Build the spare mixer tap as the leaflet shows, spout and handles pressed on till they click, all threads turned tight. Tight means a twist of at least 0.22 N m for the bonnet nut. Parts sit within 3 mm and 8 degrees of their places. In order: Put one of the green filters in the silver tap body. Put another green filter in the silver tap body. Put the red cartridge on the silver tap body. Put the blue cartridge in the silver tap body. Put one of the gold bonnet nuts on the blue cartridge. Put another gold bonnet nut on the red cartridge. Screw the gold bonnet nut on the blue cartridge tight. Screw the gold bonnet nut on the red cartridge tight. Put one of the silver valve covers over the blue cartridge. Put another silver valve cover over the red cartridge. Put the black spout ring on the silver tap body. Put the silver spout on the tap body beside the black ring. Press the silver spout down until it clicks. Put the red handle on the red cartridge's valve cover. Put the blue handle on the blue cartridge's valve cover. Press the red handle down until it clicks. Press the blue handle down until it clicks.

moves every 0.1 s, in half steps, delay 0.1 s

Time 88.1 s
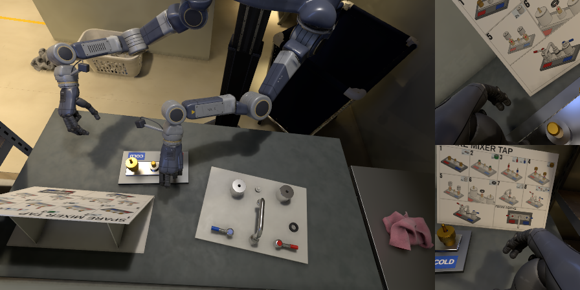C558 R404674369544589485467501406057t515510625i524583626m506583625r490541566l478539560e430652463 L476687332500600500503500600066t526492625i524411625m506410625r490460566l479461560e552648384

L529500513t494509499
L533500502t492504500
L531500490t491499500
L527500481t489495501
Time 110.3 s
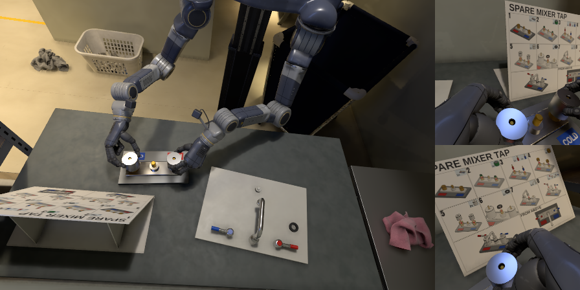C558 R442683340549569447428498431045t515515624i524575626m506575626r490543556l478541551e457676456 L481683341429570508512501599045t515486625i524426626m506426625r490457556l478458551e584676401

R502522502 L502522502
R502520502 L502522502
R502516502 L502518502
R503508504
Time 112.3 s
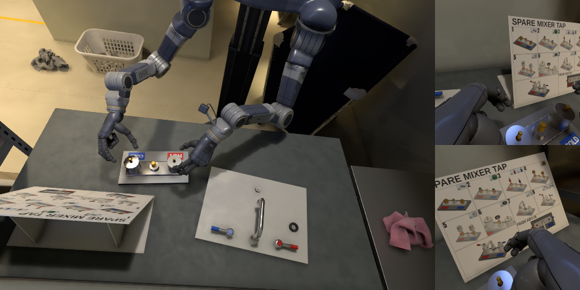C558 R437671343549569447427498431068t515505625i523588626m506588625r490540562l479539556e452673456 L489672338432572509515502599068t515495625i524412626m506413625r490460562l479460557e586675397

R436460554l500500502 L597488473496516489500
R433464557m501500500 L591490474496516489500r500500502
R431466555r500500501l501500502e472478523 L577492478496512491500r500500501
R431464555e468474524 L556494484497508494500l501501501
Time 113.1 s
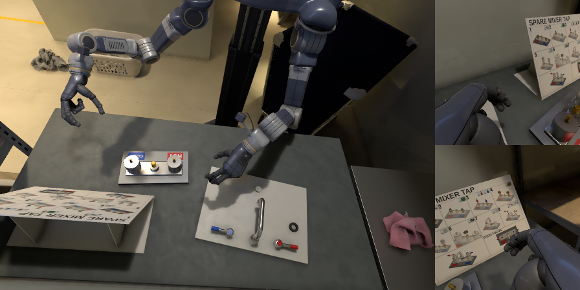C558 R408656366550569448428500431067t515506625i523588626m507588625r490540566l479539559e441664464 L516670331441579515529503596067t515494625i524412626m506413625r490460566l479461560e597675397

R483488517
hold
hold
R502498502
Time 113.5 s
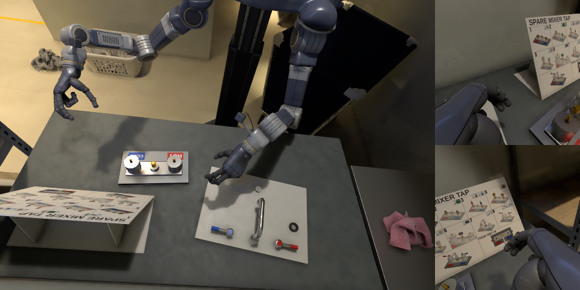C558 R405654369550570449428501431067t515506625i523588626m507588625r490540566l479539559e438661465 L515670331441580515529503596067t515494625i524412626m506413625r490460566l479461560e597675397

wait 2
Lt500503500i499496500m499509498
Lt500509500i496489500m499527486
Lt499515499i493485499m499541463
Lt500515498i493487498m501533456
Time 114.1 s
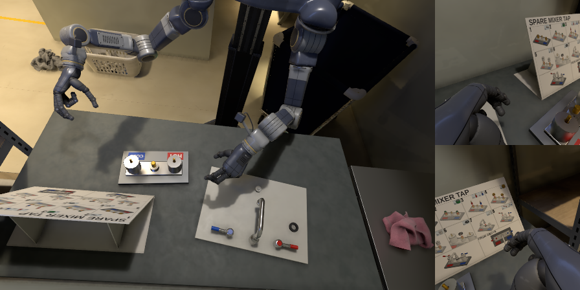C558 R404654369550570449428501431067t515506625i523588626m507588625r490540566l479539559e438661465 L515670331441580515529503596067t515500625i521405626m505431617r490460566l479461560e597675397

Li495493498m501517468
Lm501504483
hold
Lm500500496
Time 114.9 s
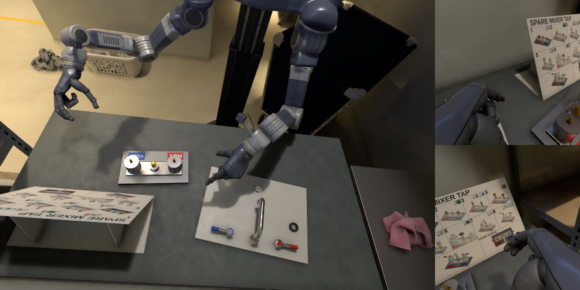C558 R406654367550569448428501431067t515506625i523588626m507588625r490540566l479539559e439661464 L517669329442580515529503596072t515512623i515395624m506456575r490460566l479461560e598675395

B533538499
B533539499
B528533499
B519523499
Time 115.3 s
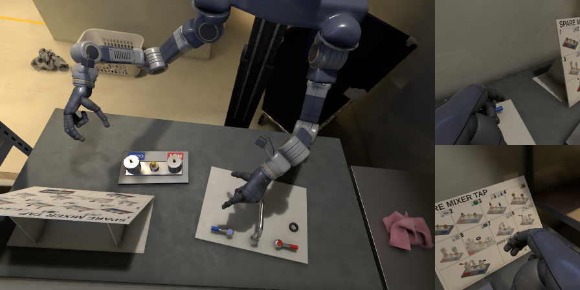C558 R420654347550570449428501431067t515506625i523588626m507588625r490540566l479539559e451661447 L531671309441579516529502596072t515512623i515395624m506456575r490460566l479461560e610675378

R493498516498502498500 B509510499
hold
hold
hold
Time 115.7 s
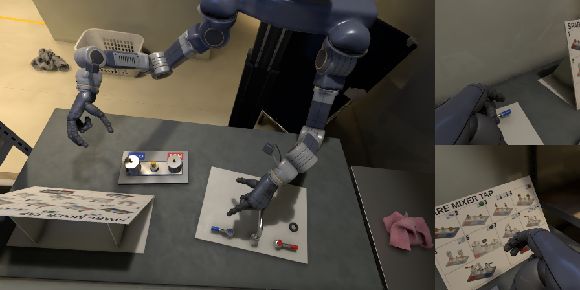C558 R422654345550569447427500432067t515506625i523588626m507588625r490540566l479539559e457662441 L533670306441579516530503595072t515512623i515395624m506456575r490460566l479461560e615675371

hold
hold
hold
hold
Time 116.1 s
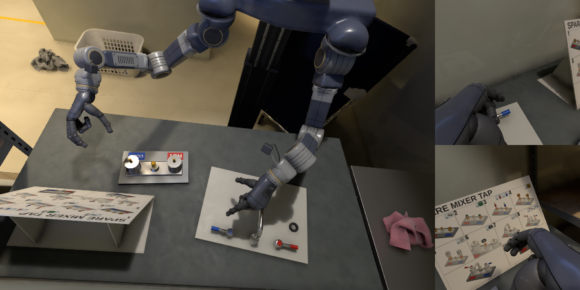C558 R422654344550569448427501431067t515506625i523588626m507588625r490540566l479539559e456662441 L533670306441579516530503595072t515512623i515395624m506456575r490460566l479461560e614675372

hold
hold
L524486496500502498500t500493502i500502501
L551474487499506496500t500485502i500510502
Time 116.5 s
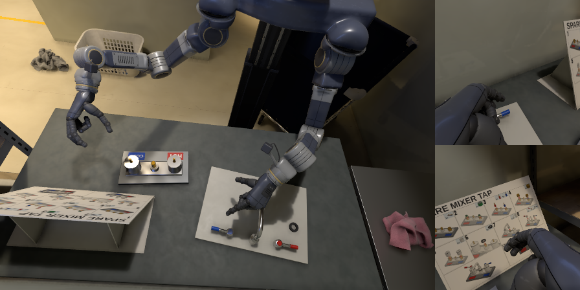C558 R422654345550569448427501432067t515506625i523588626m507588625r490540566l479539559e456662441 L533670306442580516530503595072t515512623i515395624m506456575r490460566l479461560e614675371

L573470479497510494500t500484500i500511501
L589472476497512492500t500489497i500513499
L597482475496512491500t500493493i500511493
L599492474496512491500t500490487i500513485
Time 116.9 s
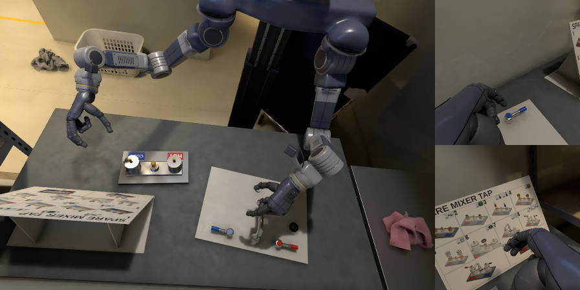C558 R422654344550569448427501431067t515506625i523588626m507588625r490540566l479539559e456662441 L550664301447583518537503593048t516495623i515409625m506456575r490460566l479461560e619672368

L601496474496512491500t500490485i501512484
L601498474497510492500t500495491i500503493
L599504474497512492500t500496494i501502496
L597514475496512491500t500498499i500501500m500500499e539480489
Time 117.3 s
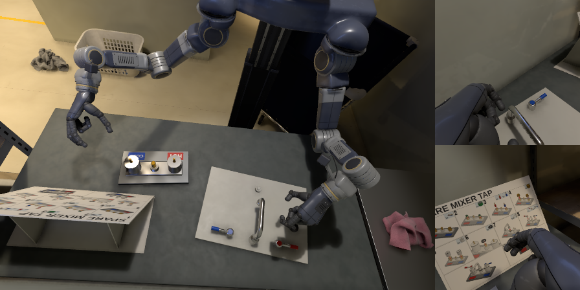C558 R422654344550569448427501432067t515506625i523588626m507588625r490540566l479539559e456662441 L572664295454587520545503589032t516485609i516421610m506456575r490460566l479461560e626669365

L589534476496512491500t500498498i500502497m500500499
L578558480498512490500t500497499i500502499r500500499
L558578486496510491500t500500499i500500499m500500501r500499500
L543588490496510491500m500500501
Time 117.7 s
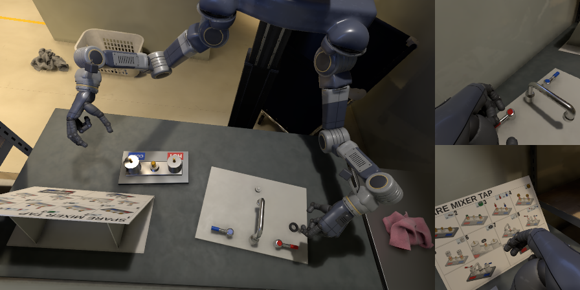C558 R422654344550569448427501432067t515506625i523588626m507588625r490540566l479539559e456662441 L590673289462590522553501585028t516482607i516423608m506456574r490460566l479461560e633667365

L530592495496510491500t500501500
L520586497497510492500
L509570503
L499548506
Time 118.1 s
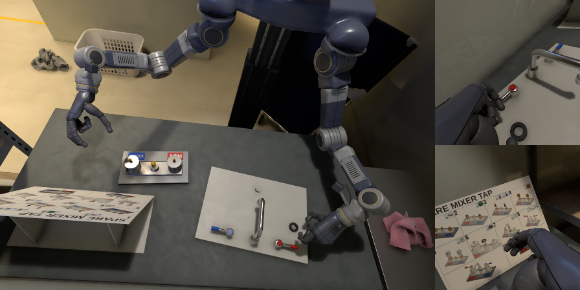C558 R422654344550569448427501432067t515506625i523588626m507588625r490540566l479539559e456662441 L596693288469592523559500580029t516483607i516423608m506456575r490459566l479461560e633669369

L497524507r500501500
L499506504
hold
hold
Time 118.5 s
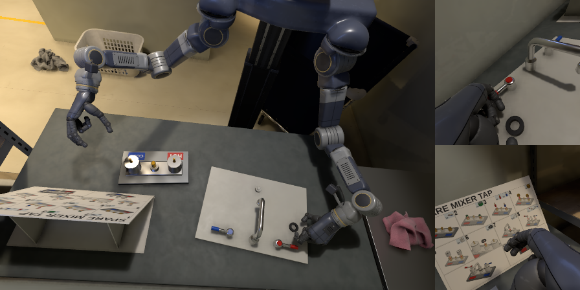C558 R422654344550569448427501432067t515506625i523588626m507588625r490540566l479539559e456662441 L596698289469593523559500580029t516483607i516423608m506456575r490460566l479461560e632671371

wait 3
L500498502
hold
hold
L492516503
L487532506500500498500
L489536508
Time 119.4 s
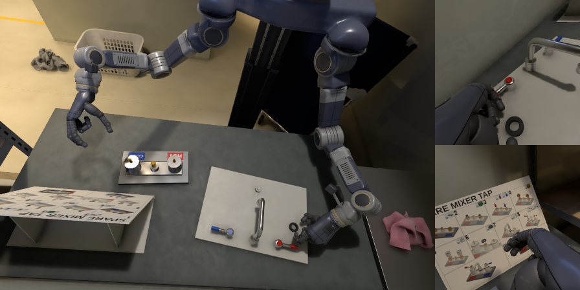C558 R422654344550569448427501432067t515506625i523588626m507588625r490540566l479539559e456662441 L595699289469593523559500581029t516483607i516423608m506456575r490460566l479461560e631672371

L495530505
L498516502
hold
L500508502
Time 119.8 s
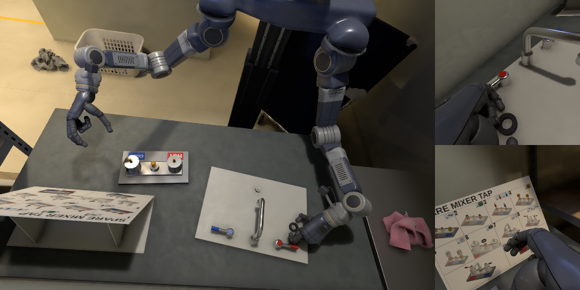C558 R422654345550569448427500431067t515506625i523588626m507588625r490540566l479539559e456662441 L593705290470593522559500581029t516483607i516423608m506456575r490460566l479461560e630673373

hold
Lt500495500i500504500
Lt500494500i500505500
hold
Li501505500
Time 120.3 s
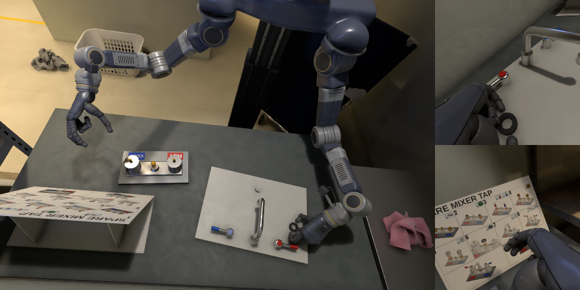C558 R422654345550569448427501431067t515506625i523588626m507588625r490540566l479539559e456662441 L593705290470593522559500581025t517481607i516426607m506456575r490460566l479461560e630673373

Li501505500
Li501505500
L498506502t499501500i500505500
Li500505500
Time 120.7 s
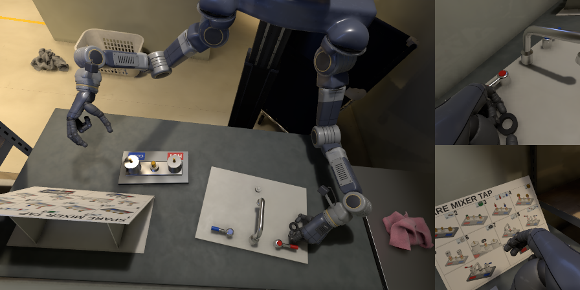C558 R422654345550569448427501431067t515506625i523588626m507588625r490540566l479539559e456662441 L593705290471593522559499581021t517480606i517431607m506456575r490460566l479461560e630673373

Li500505500
Li500505500
Li501505500
Lt499498500i500501500m500500499
Lt499495499i500502498m500500497r500499498l500500498
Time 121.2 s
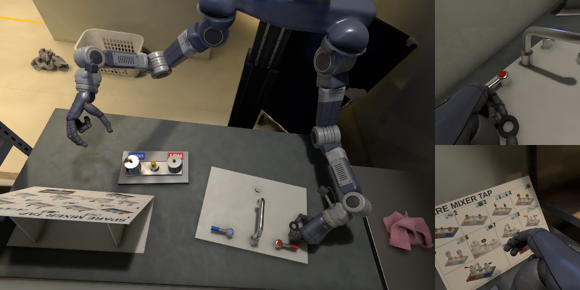C558 R422654345550569448427501432067t515506625i523588626m507588625r490540566l479539559e456662441 L593705290471593522559499581020t517482606i518436608m506456574r490460566l479461560e630673373

Lr500500497
L500502502i501504498m500500497l501500497
L498482502i501505499m500500497r500500497
L492454503m500500497r500500497l501500497e509494494
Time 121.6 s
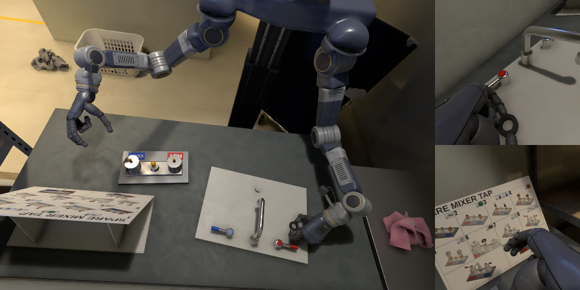C558 R422654345550569448427501432067t515506625i523588626m507588625r490540566l479539559e456662441 L593705290471593523559499581018t517479606i518435607m506456571r490460563l479461557e630673373

L479430508t500499500i501504499m500500497
L466416516498498500500i500503499m500500497r500499498l500499498
L453412523498496500500i500504498
L443416524500496502500m500500499
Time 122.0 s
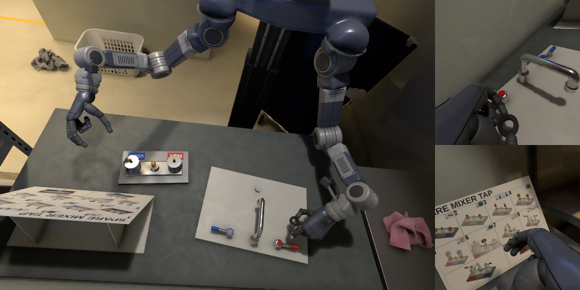C558 R422654344550569448427501432067t515506625i523588626m507588625r490540566l479539559e456662441 L587689292470593521558500581018t517479607i518435608m506456567r491460560l479461554e631672371

L435424526m500500501r499499500
L428434527500498500500t500499499m500500501
L418450533500496500500t500498498i501505498m500499500r499499499l500499500
L411464536m500499499l500499499
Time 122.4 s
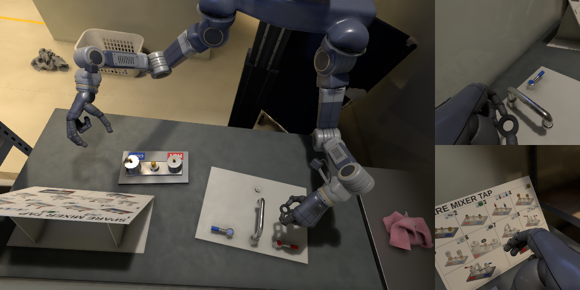C558 R422654344550569448427501432067t515506625i523588626m507588625r490540566l479539559e456662441 L572673298470593520556500583018t517479607i517435608m506456568r490459560l479460554e628670367

L407480537500496502500m500499498r500499498e476498488
L405492537500496502500t499498499i501504498m500500498l500500499
L405498539500496500500t499499500i500503499m500501500
L403498539500496500500r500500501l500500501
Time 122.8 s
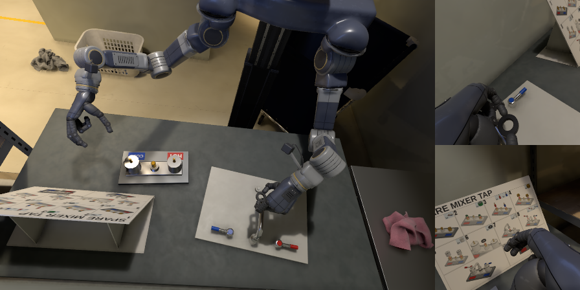C558 R422654344550569448427501432067t515506625i523588626m507588625r490540566l479539559e456662441 L551670306469593520554500584019t518479607i518435608m506455565r490458559l478459553e622670365

L403498537m500500502
L405498537500496502500i501504498
L405500539
L405500537500496500500
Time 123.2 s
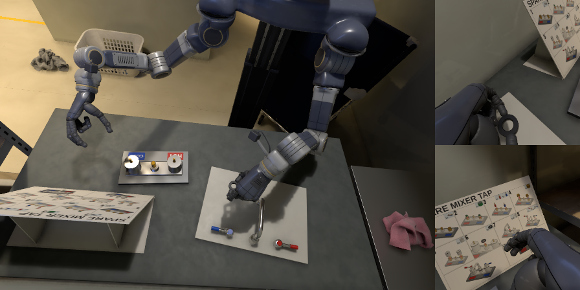C558 R422654344550569448427501432067t515506625i523588626m507588625r490540566l479539559e456662441 L529670314468593520552500586019t517479607i517435608m506456567r490458560l478459554e612669363

L405500537500496500500
L405498539498496502500e448478483
L405498539498496502500
L405500537500496500500
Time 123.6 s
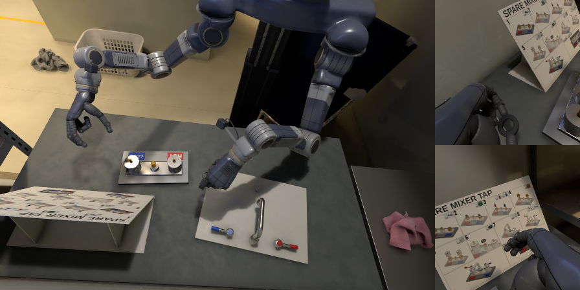C558 R422654344550569448427501432067t515506625i523588626m507588625r490540566l479539559e456662441 L507670322468593518549500587019t517479607i518435608m506456567r490458560l478459554e601665359

L405504537500496500500
L407512537
L411526538498496502500
L415538535i500504499l501501501
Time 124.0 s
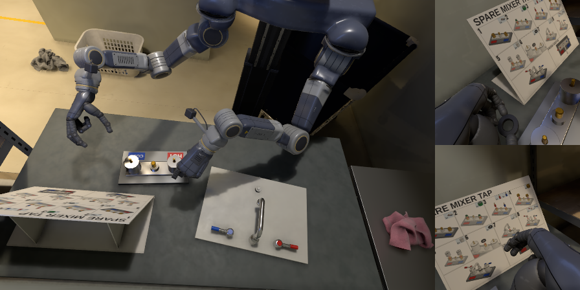C558 R422654344550569448427501432067t515506625i523588626m507588625r490540566l479539559e456662441 L485672330468593518547500588019t517479607i518435608m506456567r490458560l478459554e586660358

L420546532500496500500t500498499l501501500e446480516
L430550529500496500500m500500499r500500499e450480517
L453546521t500497498i501505498m500500498l500499499e466490516
L474540513r500500498l500499498
